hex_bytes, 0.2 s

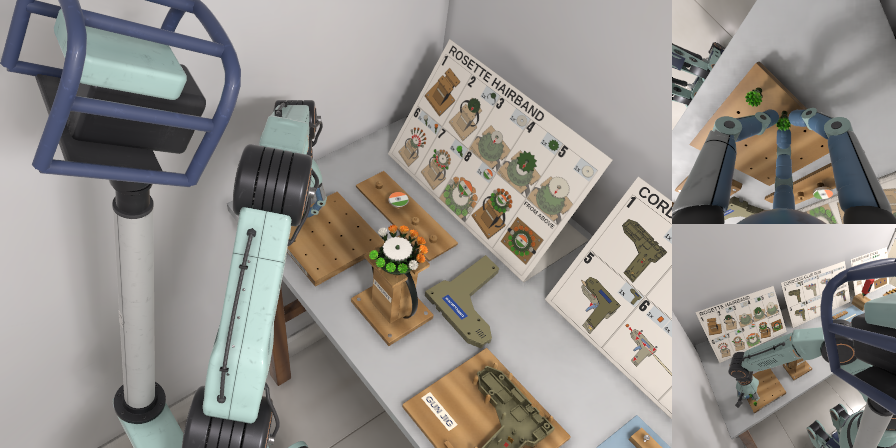R -78 1111 976, 0 100 -1, 64 1 77, 14, tips 0 -16 146, 13 8 146, -13 7 146. Base. Camera 1959, 0 76 65, 100 0 0

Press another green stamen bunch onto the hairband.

7FF7FF7CC800800800FFF800800800800800800800800800800800800
